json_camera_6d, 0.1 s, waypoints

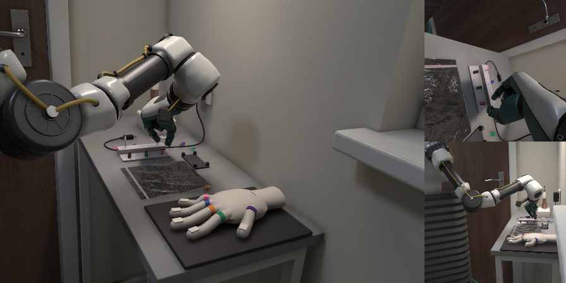R -119 -5 873, 4 71 70, -89 -29 35, 6, tips 15 32 124, 16 62 126, 6 43 74, -10 41 66, -22 39 60. Base. Camera 345, 9 -94 -34
{"arm": {"position": [-0.119, -0.005, 0.873], "rotation": [-0.454, 0.638, -0.623, -0.890, -0.291, 0.350], "gripper": 0.006, "thumb": [0.015, 0.032, 0.124], "index": [0.016, 0.062, 0.126], "middle": [0.006, 0.043, 0.074], "ring": [-0.010, 0.041, 0.066], "little": [-0.022, 0.039, 0.060]}, "base": [0.000, 0.000, 0.000]}

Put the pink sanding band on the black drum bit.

{"arm": {"position": [-0.121, 0.017, 0.880], "rotation": [-0.464, 0.632, -0.621, -0.885, -0.298, 0.358], "gripper": 0.005, "thumb": [0.016, 0.032, 0.124], "index": [0.015, 0.061, 0.126], "middle": [0.006, 0.043, 0.074], "ring": [-0.010, 0.040, 0.065], "little": [-0.022, 0.039, 0.059]}, "base": [0.000, 0.001, 0.001]}
